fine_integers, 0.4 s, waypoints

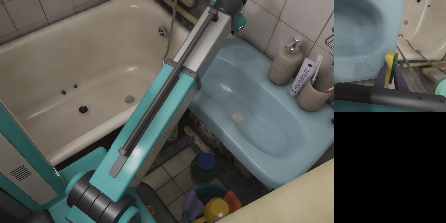R 710 278 666, 24 32 -92, -1 95 32, 21. Camera 40 -263 1379, 35 44 -83, 80 -60 2
71040,27847,66557,367,28612,4773,2106

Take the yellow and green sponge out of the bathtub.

76801,24860,63408,741,28376,6802,1817
